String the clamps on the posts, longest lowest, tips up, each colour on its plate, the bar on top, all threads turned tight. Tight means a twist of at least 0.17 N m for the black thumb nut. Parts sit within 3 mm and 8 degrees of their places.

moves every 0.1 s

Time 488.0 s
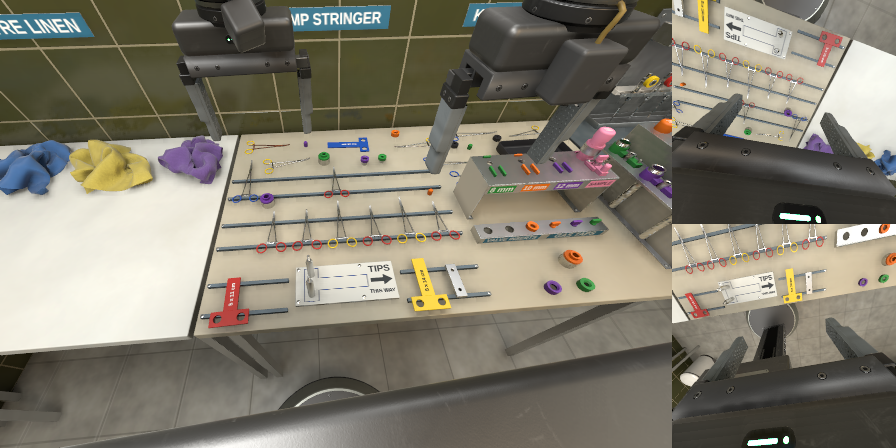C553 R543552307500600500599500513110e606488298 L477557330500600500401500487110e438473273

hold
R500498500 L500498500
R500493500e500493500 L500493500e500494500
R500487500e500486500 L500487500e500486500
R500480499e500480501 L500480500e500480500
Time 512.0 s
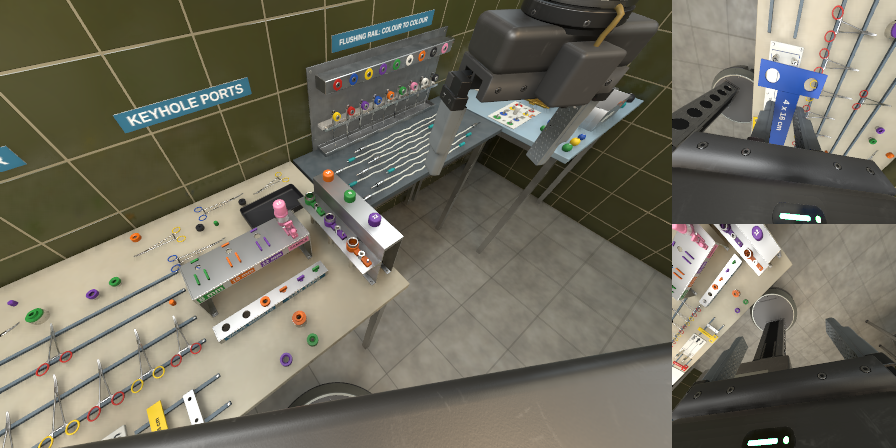C553 R543552307500600500599500513110e606489299 L368625224501600500445500584027e366493224

hold
hold
L500505500
L501513499
L501526498500499500500
L500536497500498500500
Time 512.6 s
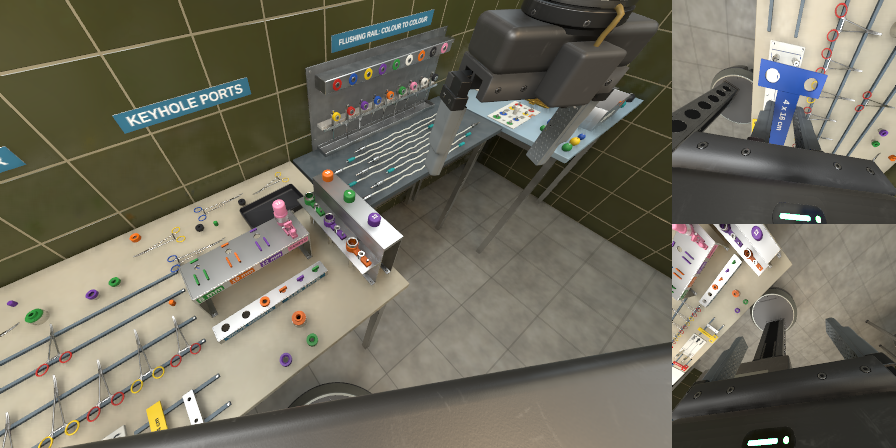C553 R543552307500600500599500513110e605489299 L368631224501600500445500583027e360498223

L500542497500498500500
L501541498500498501500
L502535498
L502528498500499501500
L501518499
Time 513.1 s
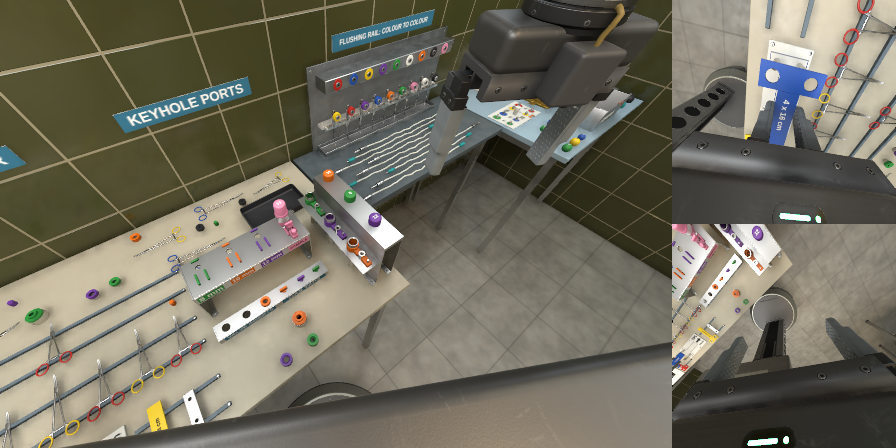C553 R543552307500600500599500513110e606489299 L369649223500600500443500582027e349520220

L501511499
hold
hold
hold
hold
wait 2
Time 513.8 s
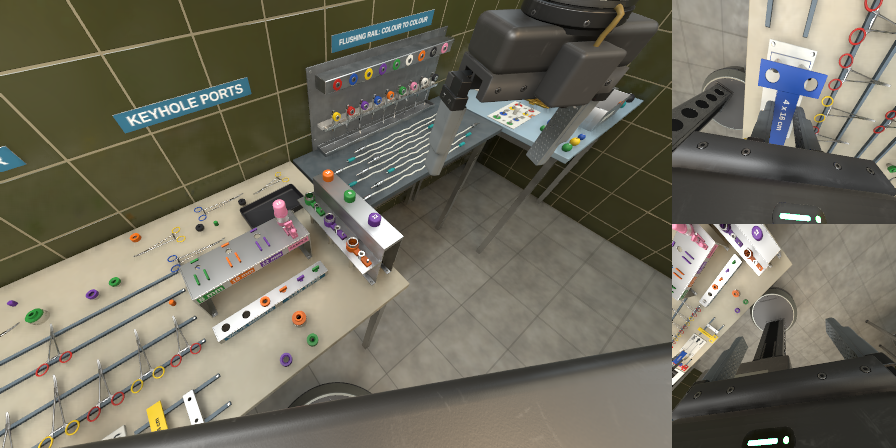C553 R543552307500600500599500513110e606489299 L369653223500600500442500582027e348523220

hold
L498507500500499500500
L498516499
L498530499
L499540499
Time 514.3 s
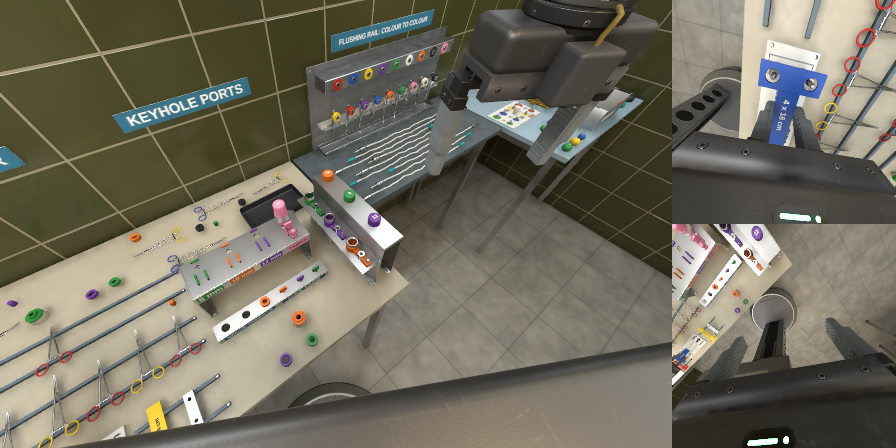C553 R543552307500600500599500513110e605489299 L368659222500600500442500581027e345530219

L500542500
L501537501
L500526500
L501516500
L501507500
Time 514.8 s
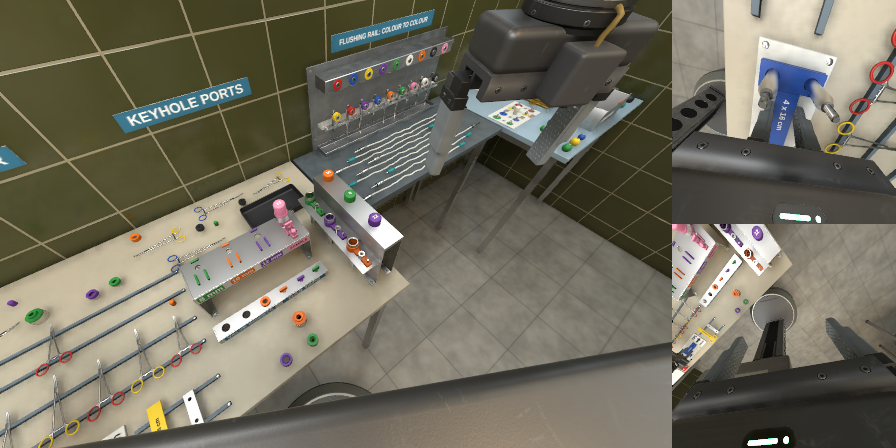C553 R543552307500600500599500513110e606489299 L368676222500600500442500581027e342548217

hold
L500500500
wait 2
L500501500
L500503500
L500505500
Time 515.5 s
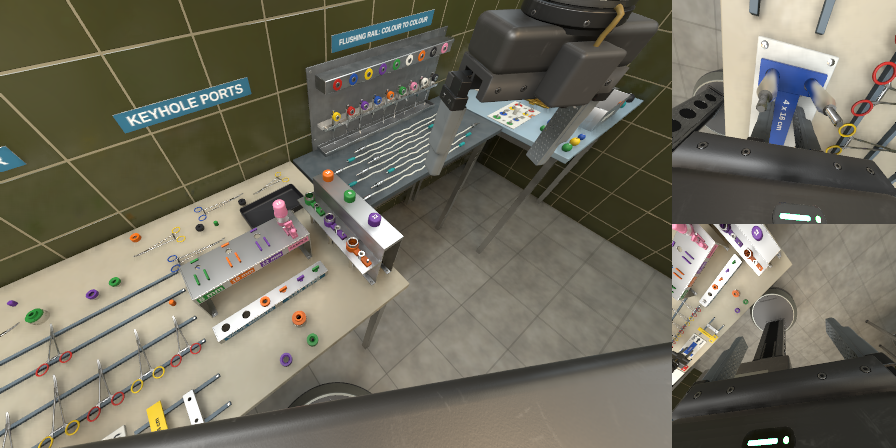C553 R543552307500600500599500513110e606489299 L368677222500600500442500581027e342549217

L500504500
L500500500
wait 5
L500500500500500500513
hold
hold
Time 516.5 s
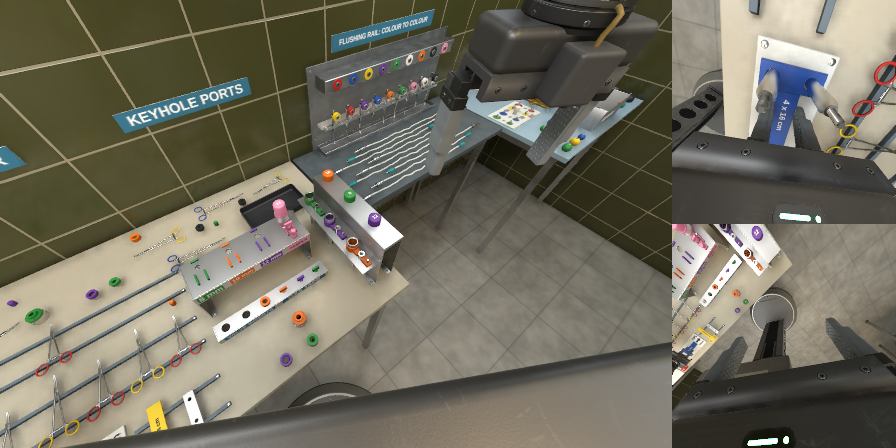C553 R543552307500600500599500513110e606489299 L368678222500600500441500581027e342549217

hold
hold
hold
L500493500
L500485500500500500506
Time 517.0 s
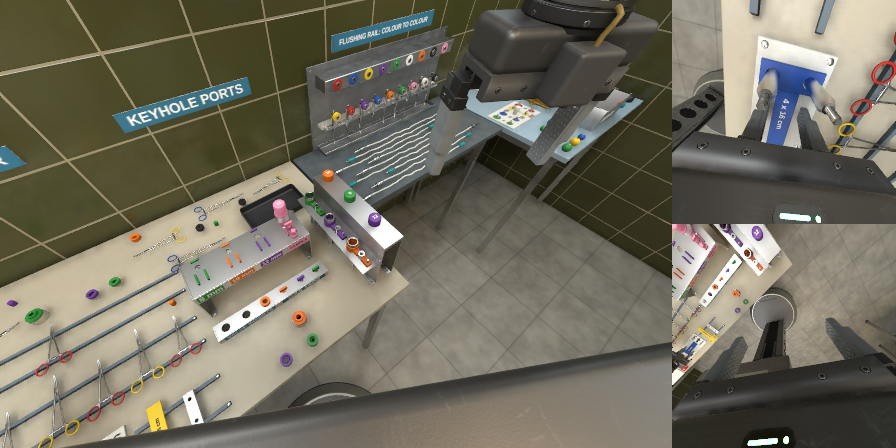C553 R543552307500600500599500513110e606489299 L368676223500600500442500581040e342549217

L500471500
L501458501500500500511
L502451509
L504454520
L506469536
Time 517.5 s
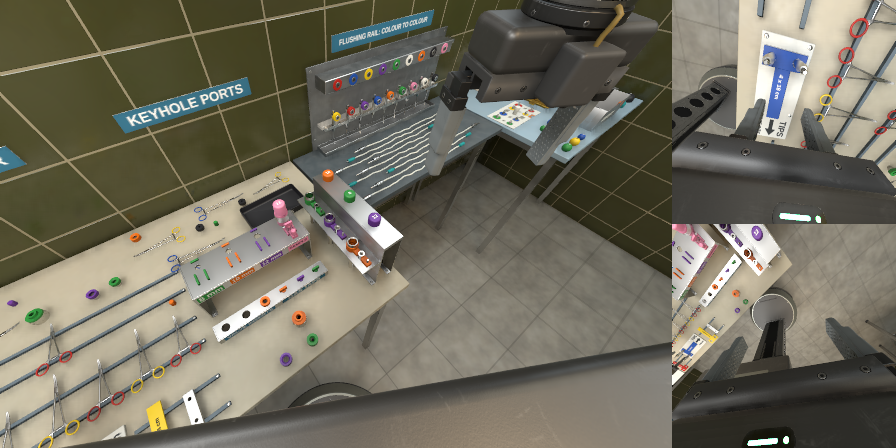C553 R543552307500600500599500513110e605489299 L369655228500600500441500581051e346528220

L508485550
L509497560499501499500
L509502563499501499503e488541504
L508503557
L507502549
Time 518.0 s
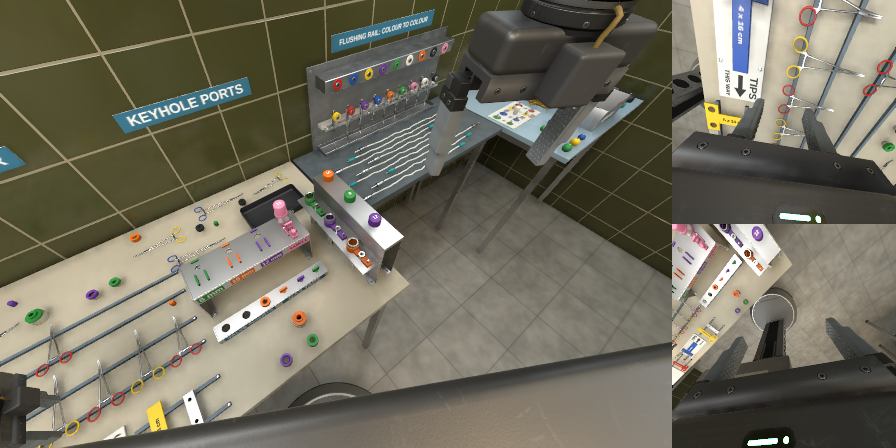C553 R543552307500600500599500513110e606489298 L374654254501600499442501582054e343539223

L506502542
L504501535e501583495
L503501527e505566504
L503501522e503534514
L503501519e501513519
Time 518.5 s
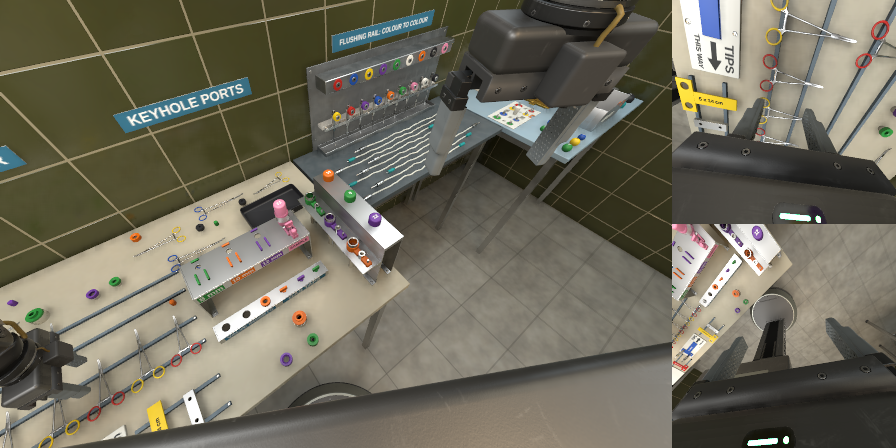C553 R543552307500600500599500513110e606488298 L377654272501600499442501582054e343571225

L503500520e500504521
L504500519e500501521
L503500519e500499520
L503501524e502501526
L505501533e504502535
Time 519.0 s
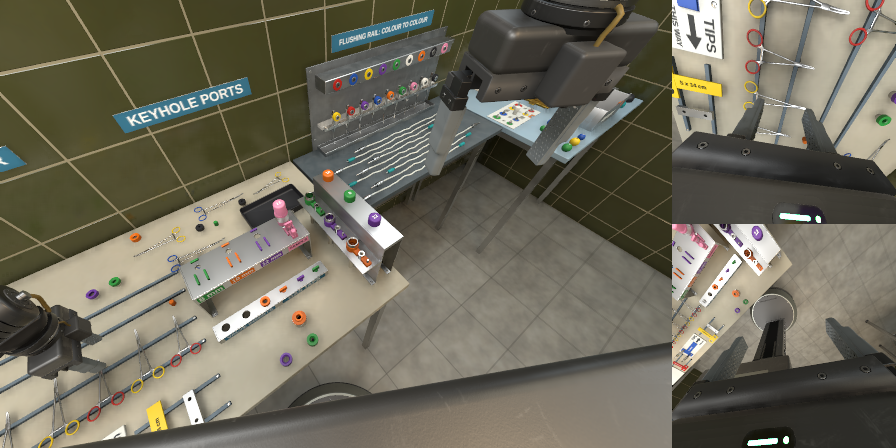C553 R543552307500600500599500513110e606488299 L378655283501600499442501582054e343573236

L506501541e505500540
L507501548e509501546
L509502556e513502552
L511503564e518497559
L511503567e522490561
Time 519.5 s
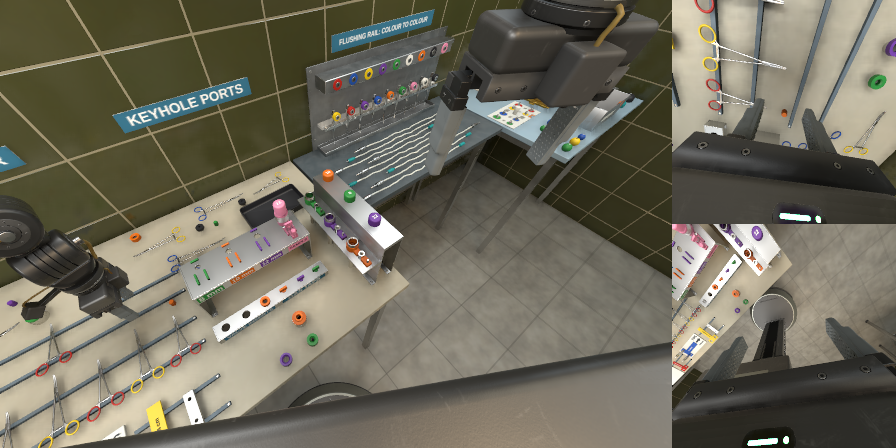C553 R543552307500600500599500513110e606488298 L382656307501600499442501582054e349573261

L511502569501501501500e526483561
L511502567e531477561
L510501563e534480556
L508501557e534488545
L508502547
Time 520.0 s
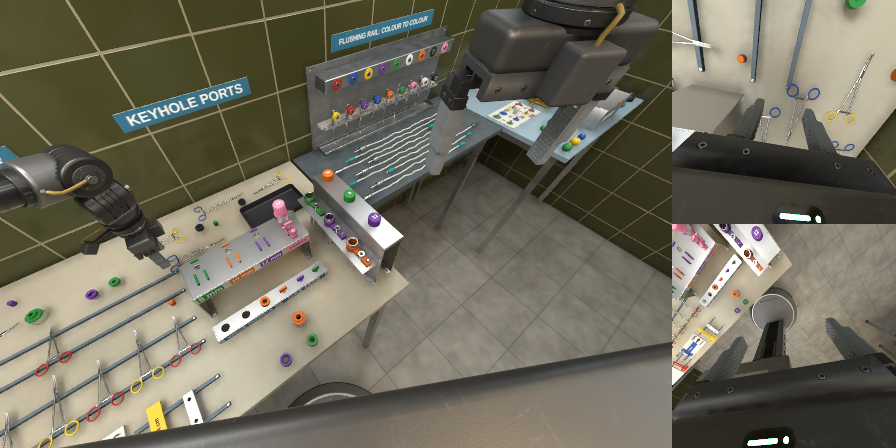C553 R543552307500600500599500513110e605489298 L388657343500600499443501582054e365564290

L507502537
L505503528
L503501518
L502501510
L501500504
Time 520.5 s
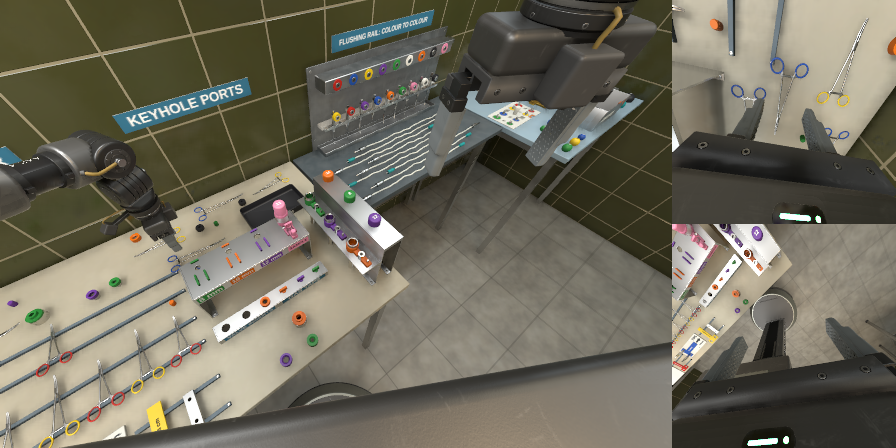C553 R543552307500600500599500513110e606488298 L390658354500600499443500582054e376565300

hold
hold
hold
L499506499498500499494
L499515498495500498480
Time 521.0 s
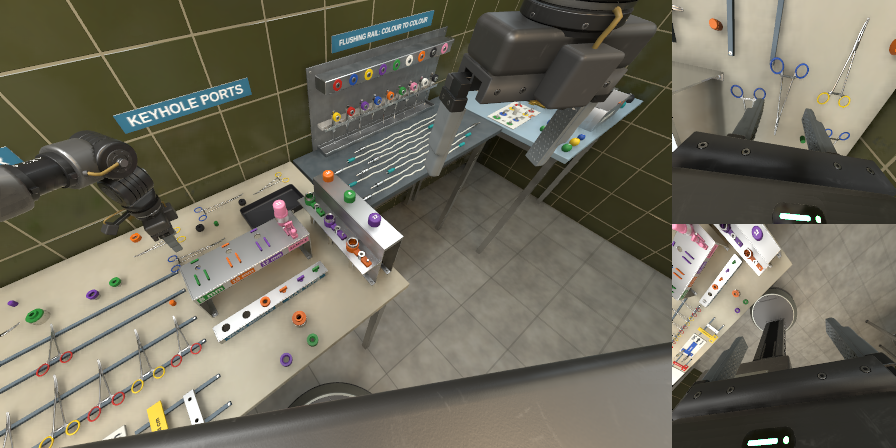C553 R543552307500600500599500513110e606489299 L390659355500600499443501582054e377566301

L499528497492499497500
L498537497490499496487
L498539498493499498500
L500534500
L500525500500500500500
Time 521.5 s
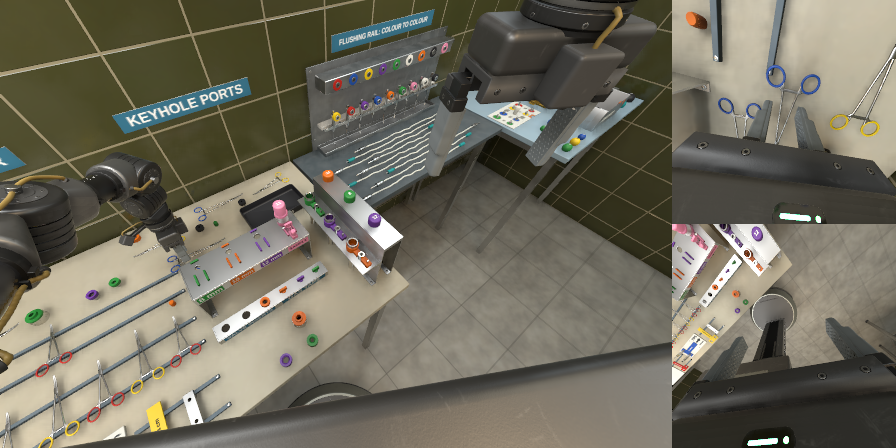C553 R543552307500600500599500513110e606488298 L389677353505599487442514581033e392578308

L499515499500500500500
L499506500
hold
L500502500500500500485
hold
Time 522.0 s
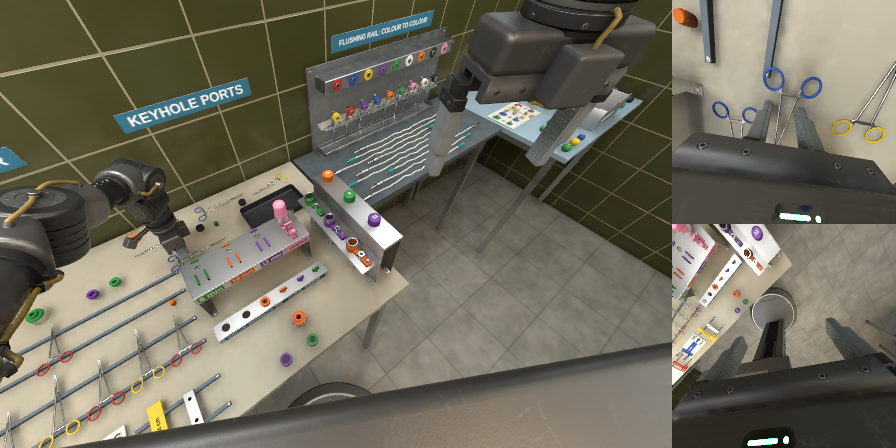C553 R543552307500600500599500513110e606489299 L389679354505599487442513581029e394581309

hold
hold
hold
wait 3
L500495499500500500500
L500487499502500501500
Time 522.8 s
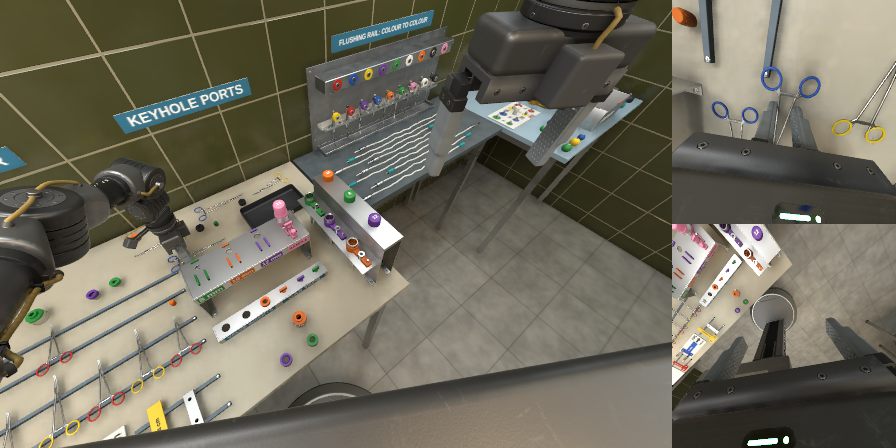C553 R543552307500600500599500513110e606489299 L389679354505599487442513581021e394581309

L499471501504500501500
L499458499506500502500
L497446491507500502500e453459474
L496443479507500502500e452452470
L494451462505500501500e453454461
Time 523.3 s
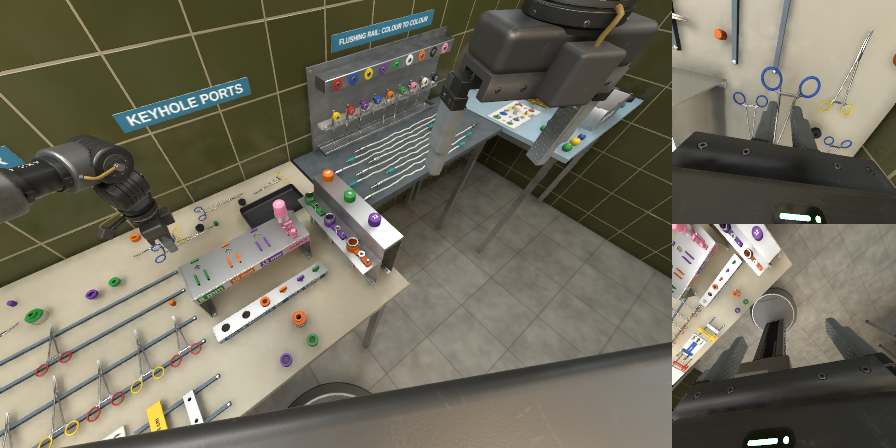C553 R543552307500600500599500513110e606488298 L388657350501600498442502581021e373563298

L492464446e455469454
L490477435500500500500e457483448
L489484432e463491446
L489490431e468495445
L490495431e472499444
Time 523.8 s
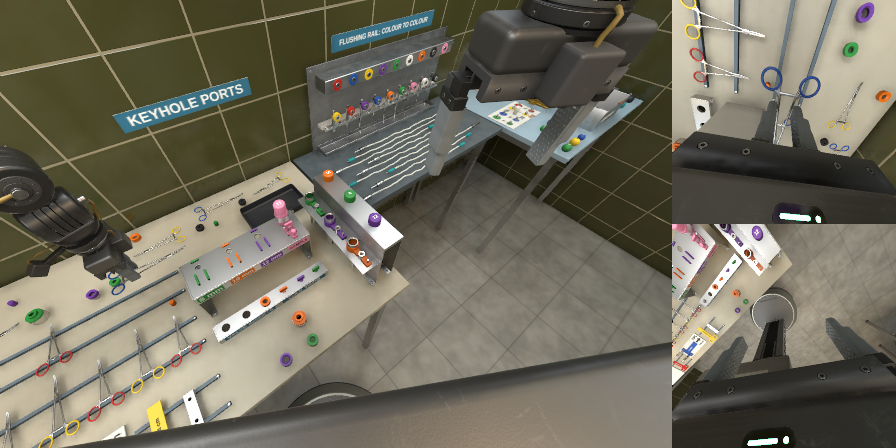C553 R543552307500600500599500513110e606488298 L384645323500600501442499582021e353554272

L490499430e475503441
L490500430e480504439
L489503430
L489505431
L490508432
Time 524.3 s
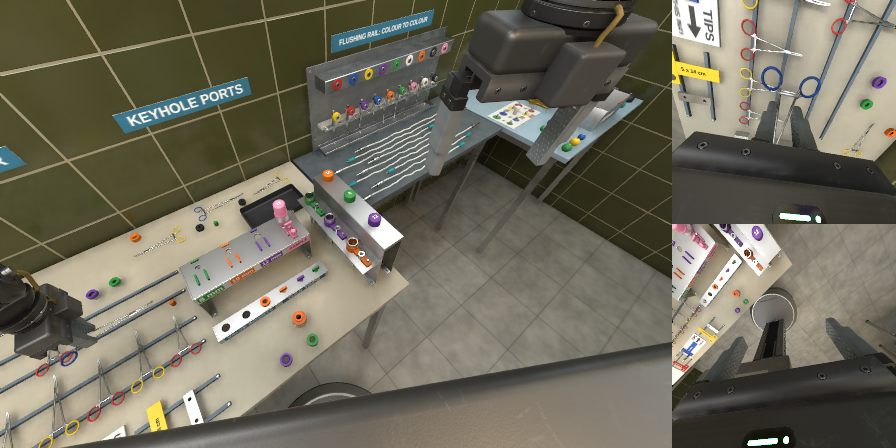C553 R543552307500600500599500513110e606488298 L378645288500600500442500582021e342556240

L490509431
L490510432
L491510433
L491510434
L490509437
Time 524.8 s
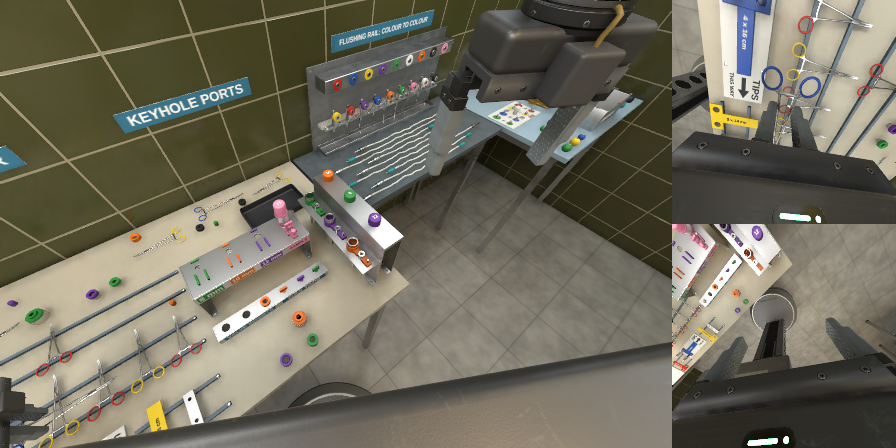C553 R543552307500600500599500513110e606488299 L372650250500600500442500582021e346558201

L491508442
L492508449
L494507459
L496505469
L497503479
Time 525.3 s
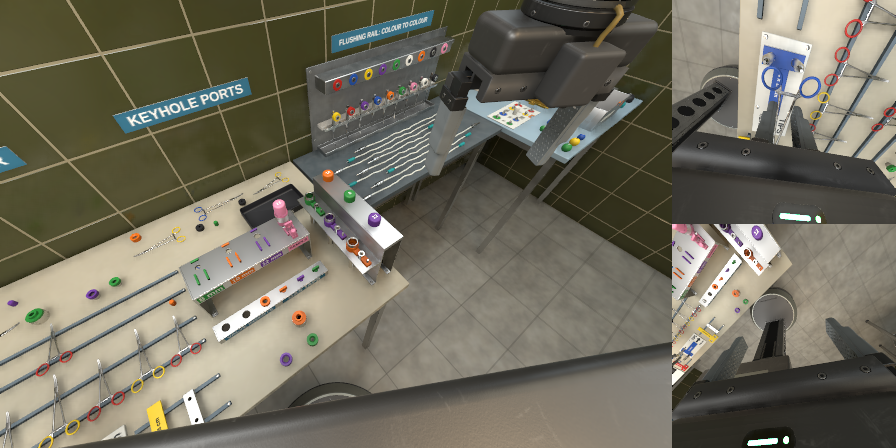C553 R543552307500600500599500513110e606488299 L368654226500600500442500582021e359555173

L498502487
L499501495
hold
L500500500
L500500500
hold
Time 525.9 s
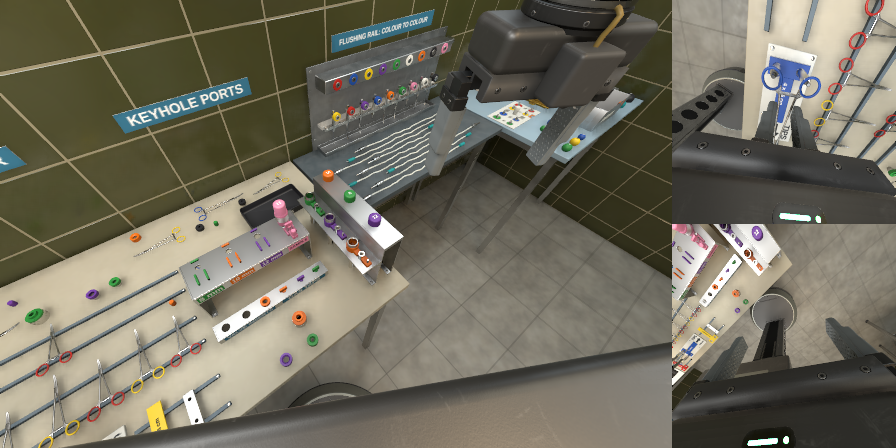C553 R543552307500600500599500513110e606488298 L368655222500600500442500582021e361555170

L500503500e502506499
L500510500
L500521501500499500500
L500534501
L500539500e496523508
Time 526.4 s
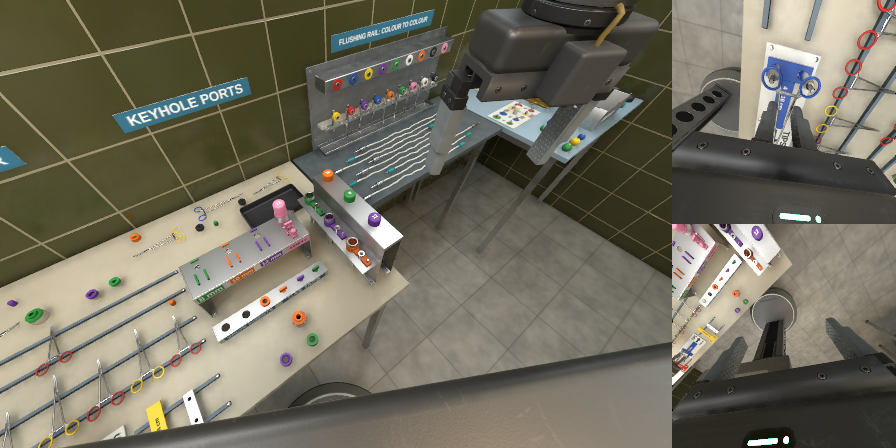C553 R543552307500600500599500513110e606488298 L367661222500600500442500581021e360560172

L500537500e498524506
L500529500
L500519499
L500510499
hold
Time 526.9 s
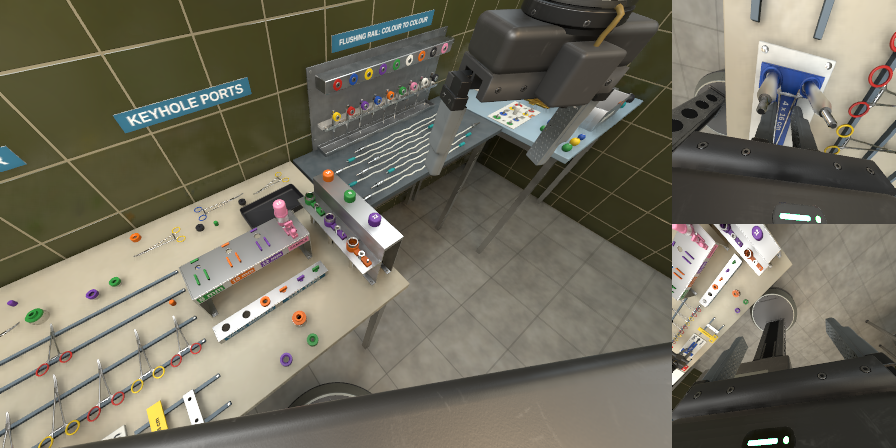C553 R543552307500600500599500513110e606488298 L367676222500600500442500581021e359568174

L501500501500500500510
hold
hold
hold
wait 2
L500493500
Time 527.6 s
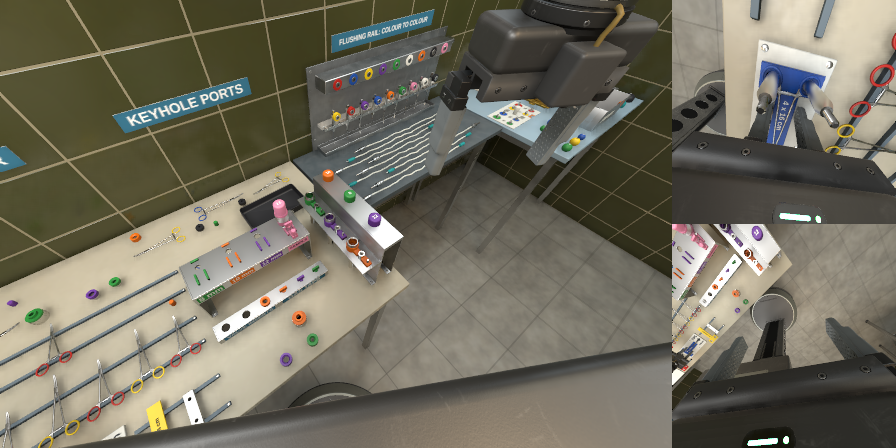C553 R543552307500600500599500513110e606488298 L368676222500600500442500581031e359568174

L500484500500500500507
L500469500e503482491
L501458502500500500523
L504452511
L508454524500499501526
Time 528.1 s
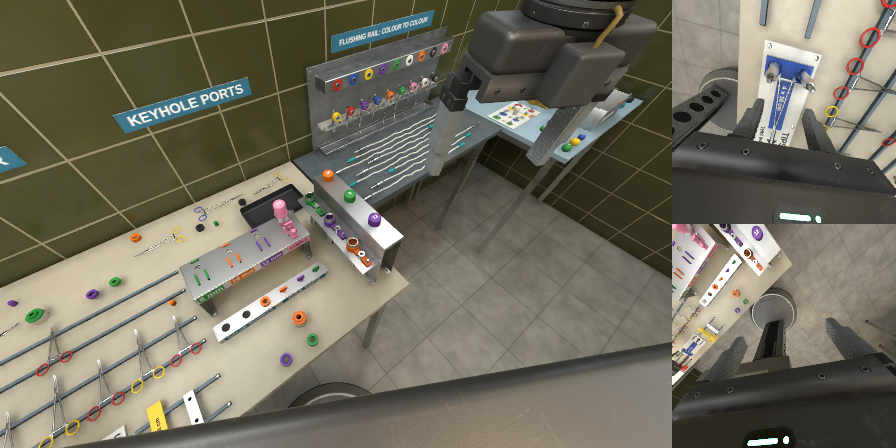C553 R543552307500600500599500513110e606488299 L368660224500600500441500581054e359559173

L512467542
L515482555499499500533
L517492564499499500500
L519495568499499500515
L521495568499499501500
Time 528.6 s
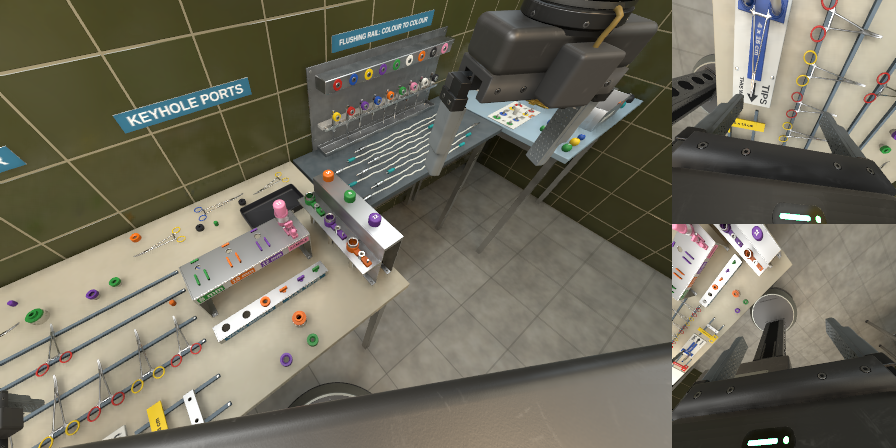C553 R543552307500600500599500513110e606488298 L376650251499600499440500580107e344557207

L521494567
L521494567500499501500
L520495567e507501581
L520495567499498500500e513491579
Re501501500 L520495567e520480576
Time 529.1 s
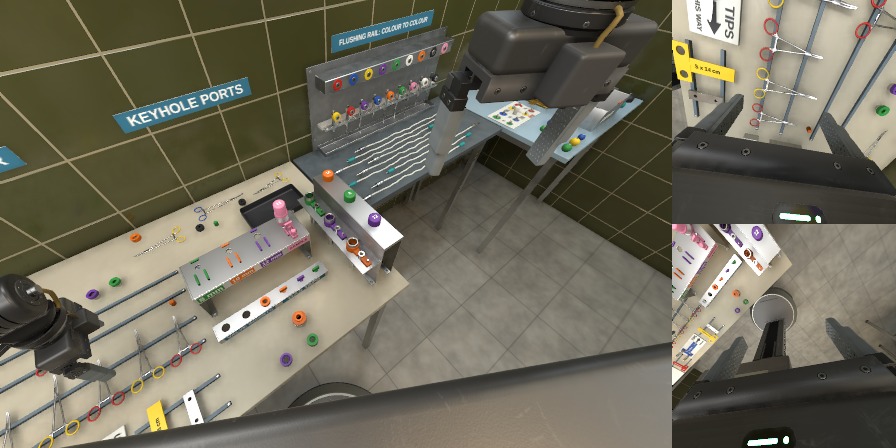C553 R543552307500600500599500513110e606488299 L387647286498600498438501579107e345559252

L520494567500499501500e527476572
L519494567500499502500e529477565
L519494567e533486559
L520495567500499501500e534492553
L519498566e536498548
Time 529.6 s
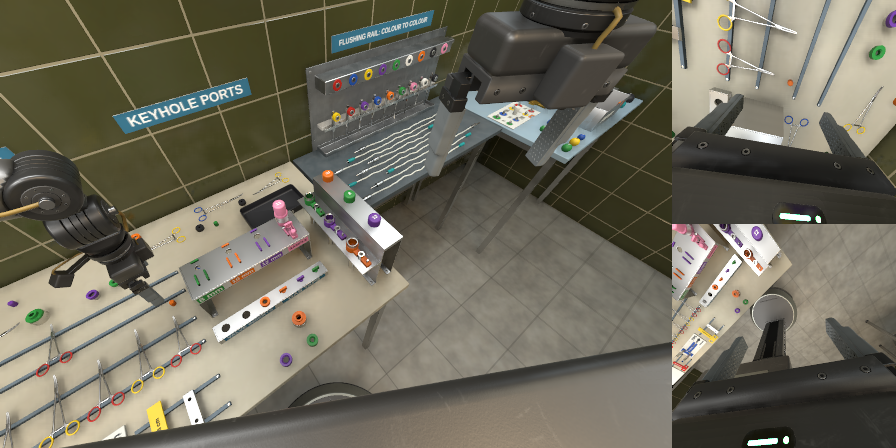C553 R543552307500600500599500513110e606489299 L397645320496600496437500577107e361550285

L519498566500499500500e540499546
L519500564500499500500e544501544
L518502558500499501500
L515510549
L511519539501499501500
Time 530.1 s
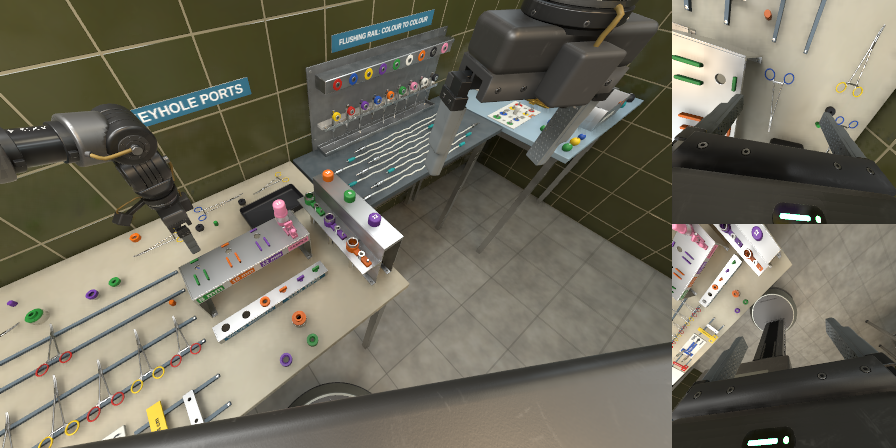C553 R543552307500600500599500513110e605488298 L407645351496600495435501576107e383551306

L505527522
L501529508
L498524501
L498515499500500500500
L500506499
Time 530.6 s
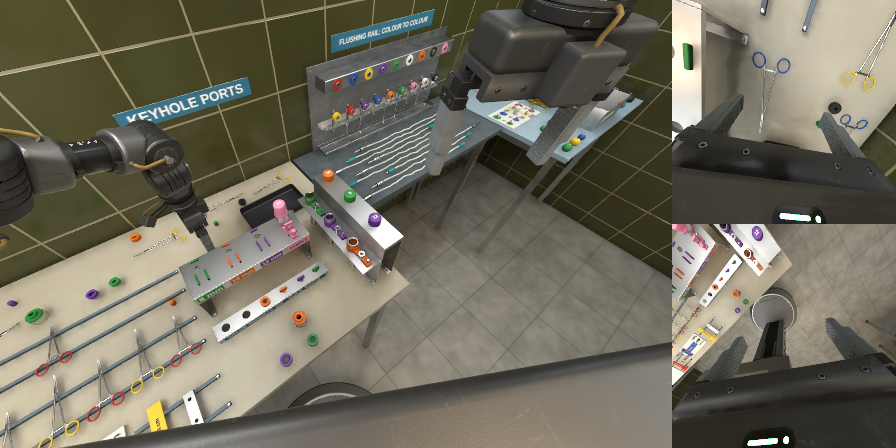C553 R543552307500600500599500513110e606488298 L408657357495600496435500576107e391559311

hold
hold
hold
L499500500
L499504500
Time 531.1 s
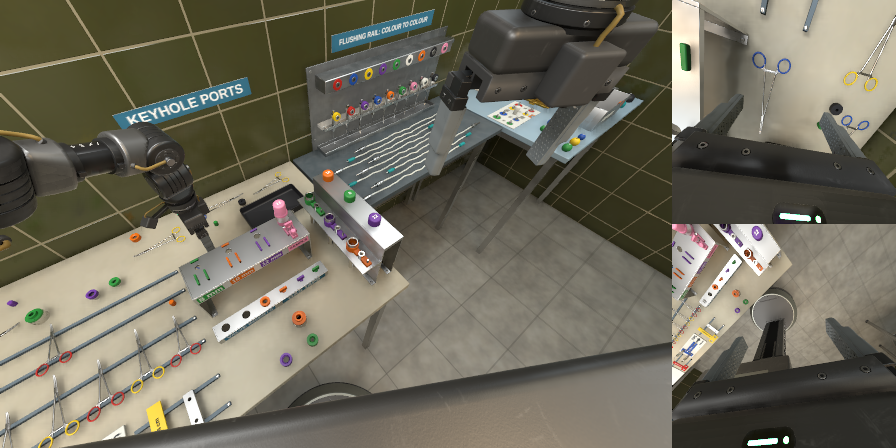C553 R543552307500600500599500513110e606488298 L408658357495600496435500576107e391560311

L500511500501500499500
L502522501502500497500
L502535502503500496500
L501540502503500497500
L500538501e507523499
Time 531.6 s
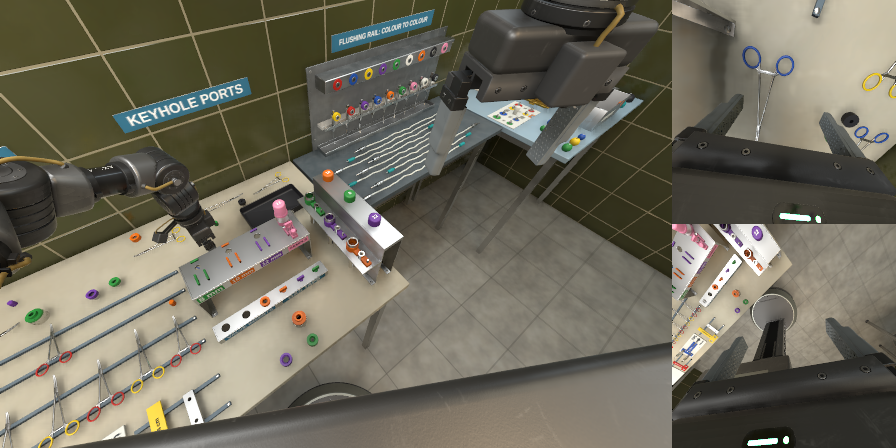C553 R543552307500600500599500513110e606488298 L409673358500600499435501576107e391569310

L500529501e508517500
L501519500501500500500e505512500
L501511499
hold
hold
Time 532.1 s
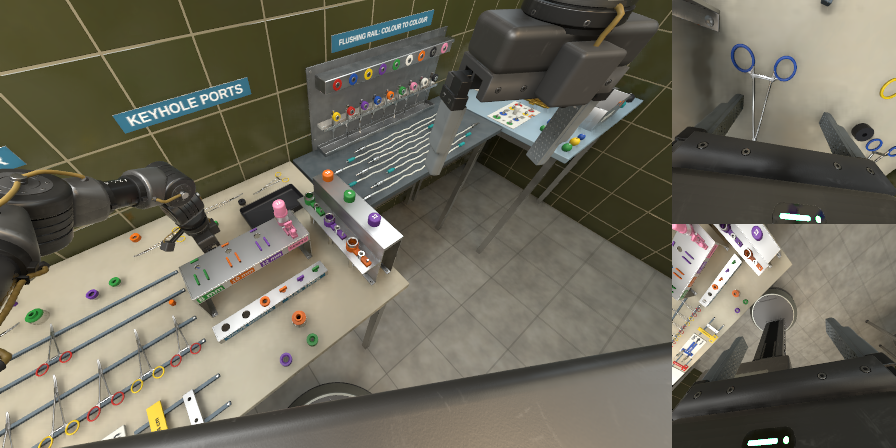C553 R543552307500600500599500513110e606488299 L409680358500600500435500576107e393575310

hold
L499502499500500500460
L499502500500500500460
L499502500500500500460
L500502499500500500460
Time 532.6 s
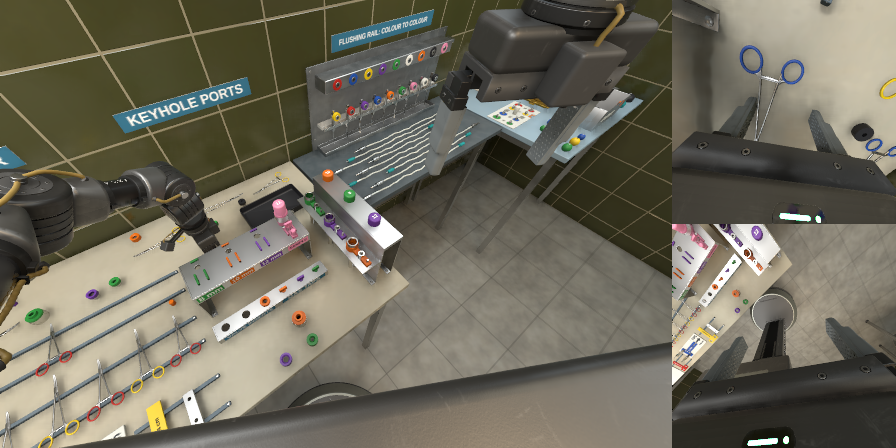C553 R543552307500600500599500513110e605488299 L409679358500600500435500576073e393575310

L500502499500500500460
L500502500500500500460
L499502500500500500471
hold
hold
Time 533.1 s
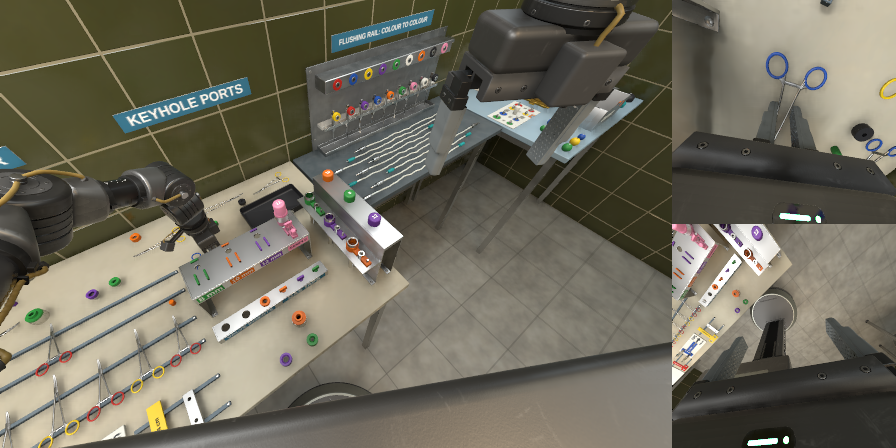C553 R543552307500600500599500513110e606488299 L409679358500600500435500576019e393575310

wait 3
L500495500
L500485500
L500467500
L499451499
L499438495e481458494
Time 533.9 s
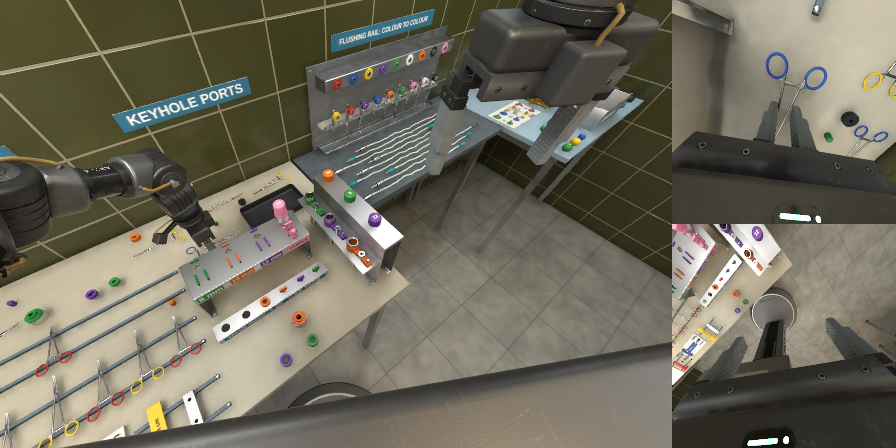C553 R543552307500600500599500513110e606488298 L409668358500600501435500576019e389567309

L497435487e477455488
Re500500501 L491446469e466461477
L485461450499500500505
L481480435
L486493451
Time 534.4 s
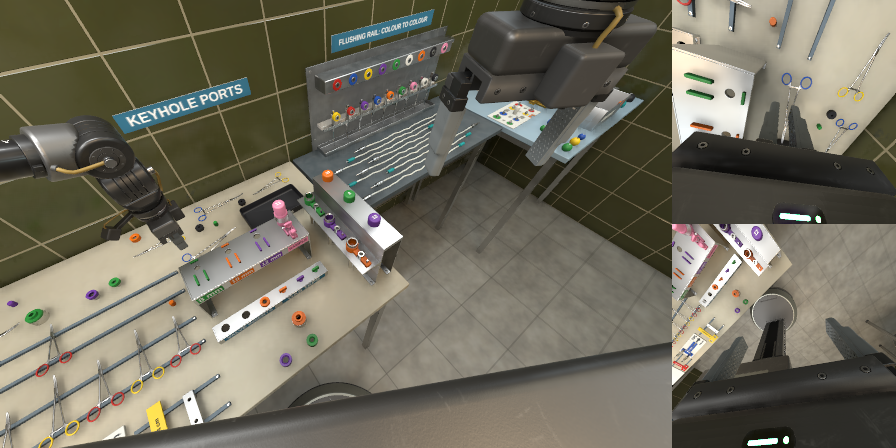C553 R543552307500600500599500513110e606489299 L403644340500600501435499576015e370550295

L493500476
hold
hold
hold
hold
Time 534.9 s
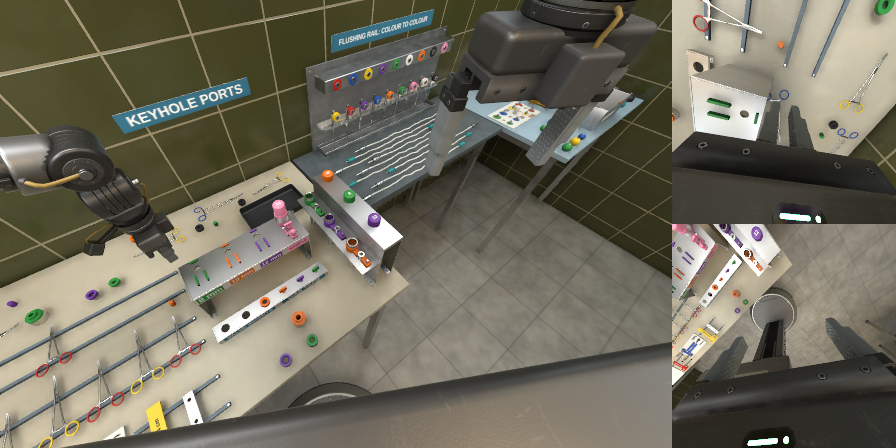C553 R543552307500600500599500513110e605489298 L402644334500600500435500576015e366551291

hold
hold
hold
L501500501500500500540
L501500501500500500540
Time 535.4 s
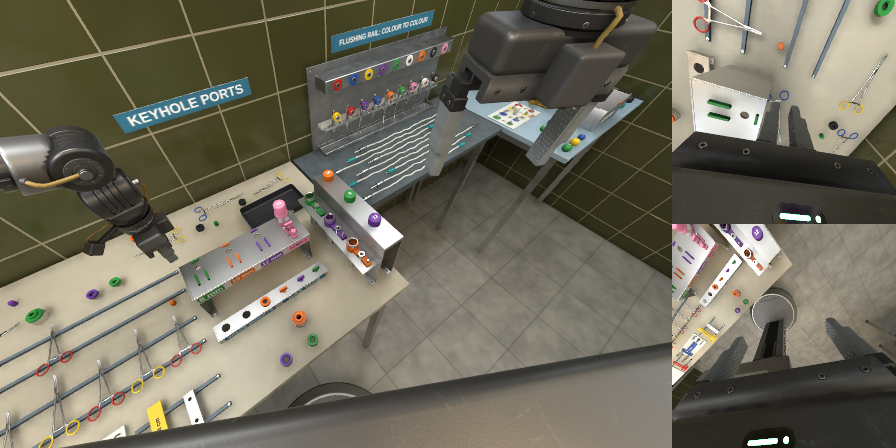C553 R543552307500600500599500513110e606489299 L402644334500600500435500576015e366551292

L500499500500500500540
L500499499500500500540
L500500499500500500540
L500500500500500500540
L500500500500500500536
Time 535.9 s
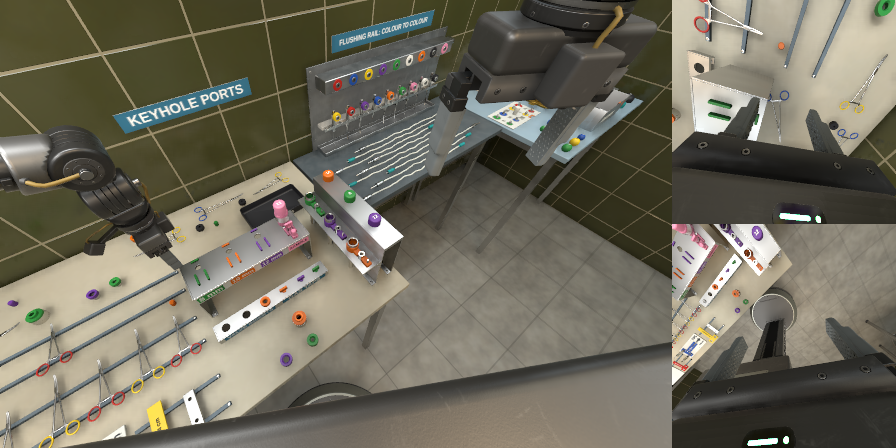C553 R543552307500600500599500513110e606489299 L402644334500600500435500576073e367551292

hold
L500500500
hold
hold
hold
L504500506500499500500
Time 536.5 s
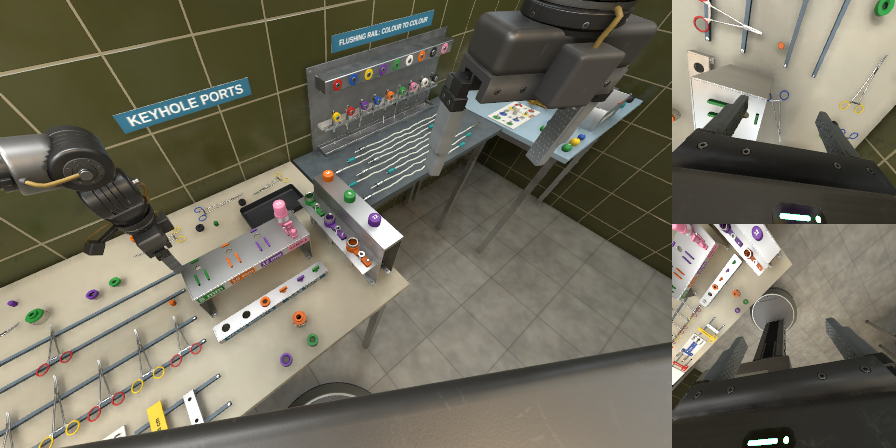C553 R543552307500600500599500513110e606489299 L402644334500600500435500576095e366551292

L509500514500498500494
L516500527500497500500
L523500538500496500489
L528500546500495500500
L530500549500495500496
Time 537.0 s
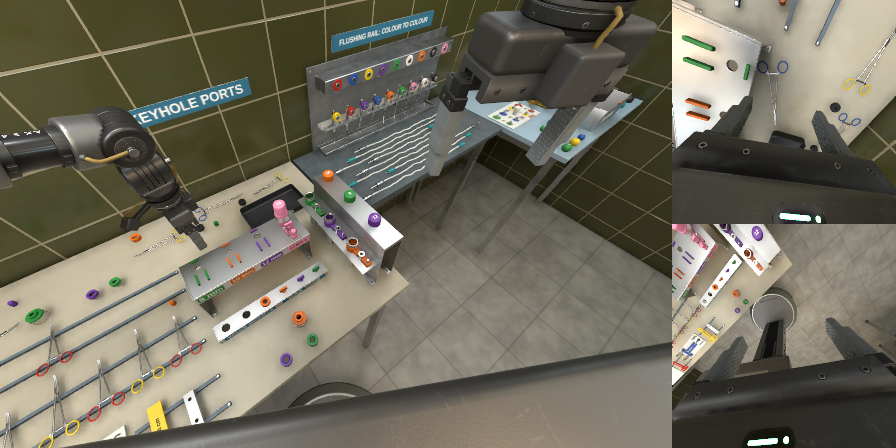C553 R543552307500600500599500513110e606489299 L412644351500600499430501571080e379552303

L529502547501495500500
L525505542501495501500
L517514530
L510521517501498500500
L503521506
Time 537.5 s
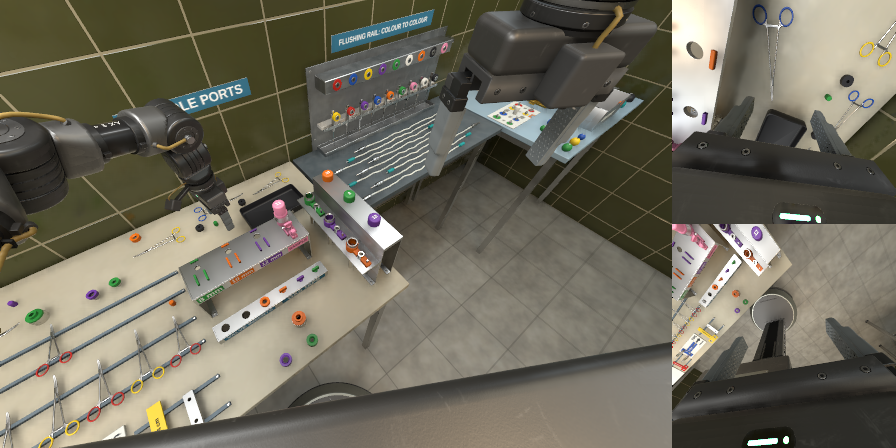C553 R543552307500600500599500513110e605489299 L422650367500600500426500567080e399558315

L500514502
L499507500
L500502500
Le501495501
hold
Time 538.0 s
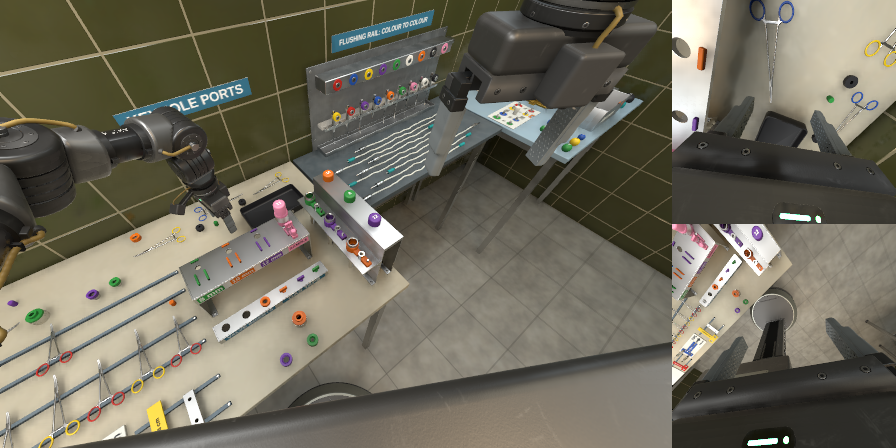C553 R543552307500600500599500513110e606489299 L422654368500600500425500567080e401560316

hold
hold
L499506500
L500513500
L500525499
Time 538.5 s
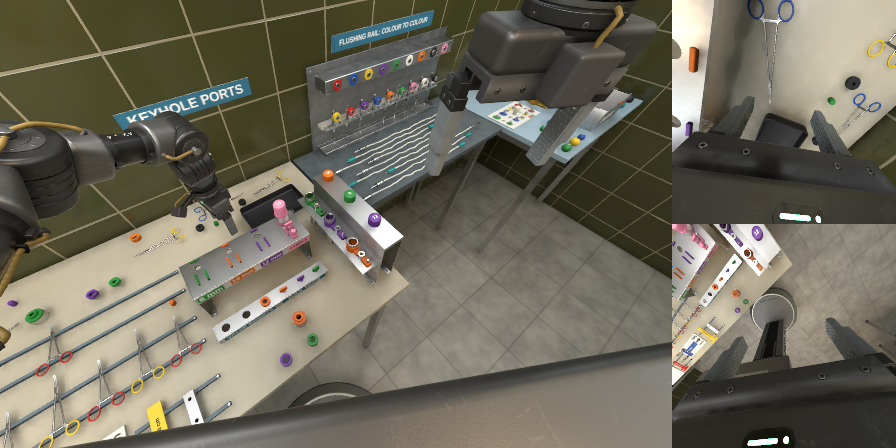C553 R543552307500600500599500513110e606489299 L422657368500600500425500567080e402561316

L500534500
L500540500
L500539500500500500500
L500534499
L500527499
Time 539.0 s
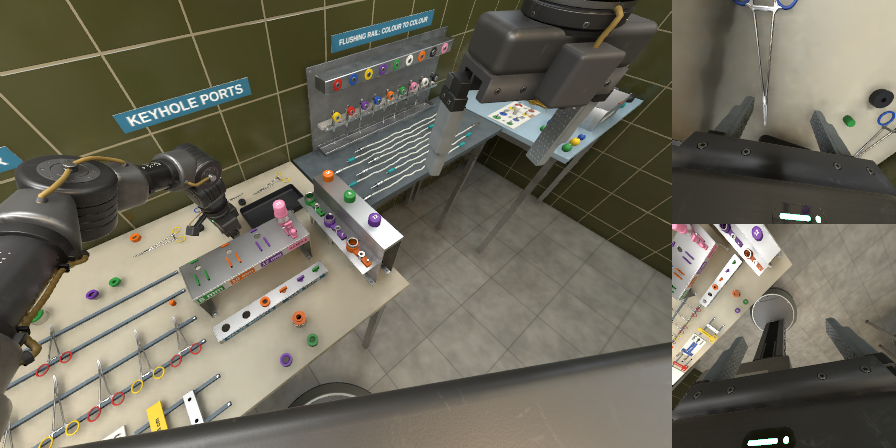C553 R543552307500600500599500513110e606489299 L422676367500600500425500567080e408574316

L500518500
L500511500
L500505501
hold
hold
hold
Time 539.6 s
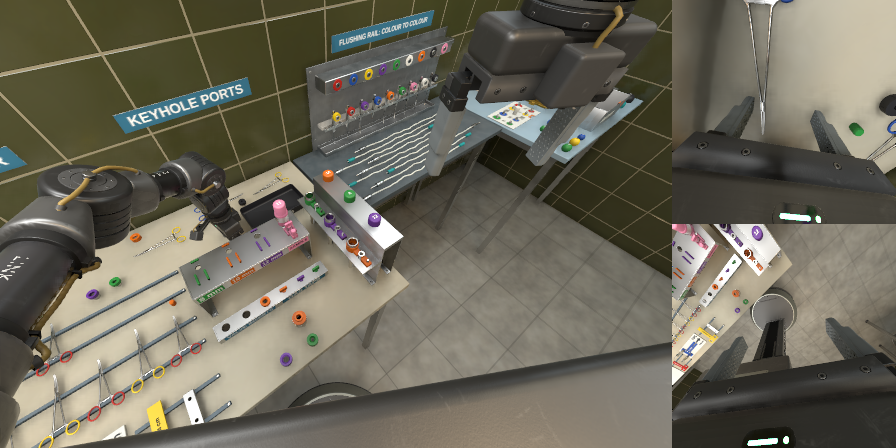C553 R543552307500600500599500513110e606489299 L422680368500600500425500567080e410578316

L500501500500500500460
L500501500500500500460
L500501500500500500460
L500501500500500500460
L500501500500500500460
